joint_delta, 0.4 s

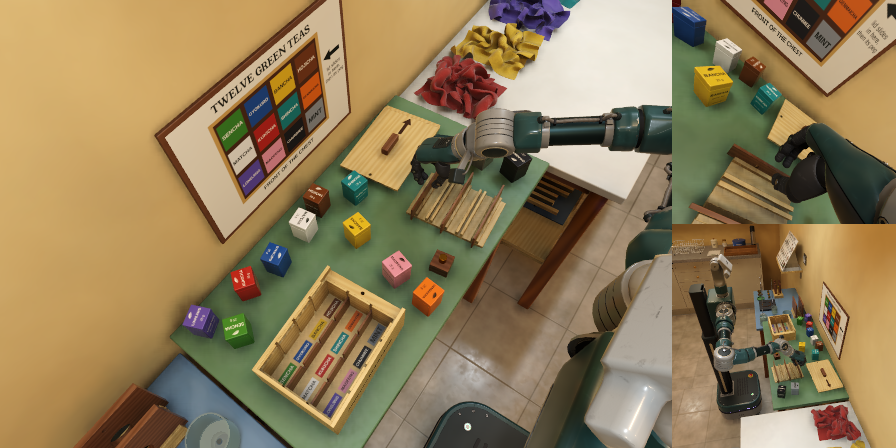R joints 93 94 -105 116 64 -46 33, 461 -393 62, 1 0 -100, 100 -1 1, 15, tips 15 32 124, 23 62 126, 6 61 125, -10 40 66, -22 39 60. Torso joints 625. Base. Camera 220 189 887, 36 -39 -85, -82 -57 -9

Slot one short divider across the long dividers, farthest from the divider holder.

R479492485488481534509485t500507500i500491500m500492500r500500500l501500499 B500500500
